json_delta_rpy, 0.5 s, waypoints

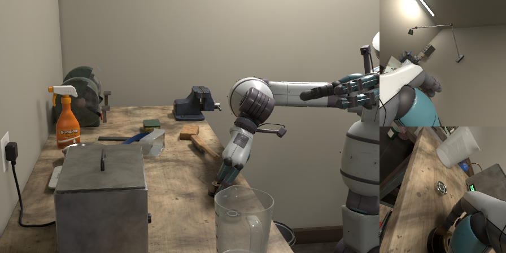R 776 143 22, 34 -17 -93, 44 90 -1, 39, tips 22 18 153, 22 99 155, 9 55 79. L 643 449 349, 98 12 -13, 8 -97 -23, 119, tips 21 14 152, 30 -130 154, 6 -130 154. Camera 1049 1324 549, -14 -95 -28, -99 14 1

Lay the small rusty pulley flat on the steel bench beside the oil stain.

{"right": {"position": {"x": 0.2, "y": 0.1, "z": -1.2}, "grip": 0.35, "thumb": {"thumb_x": -0.4, "thumb_y": -2.3, "thumb_z": 0.2}, "index": {"index_x": -0.3, "index_y": 2.1, "index_z": 0.3}, "middle": {"middle_x": 0.0, "middle_y": 0.0, "middle_z": 0.5}}, "left": {"position": {"x": 0.0, "y": -0.3, "z": 0.1}}}
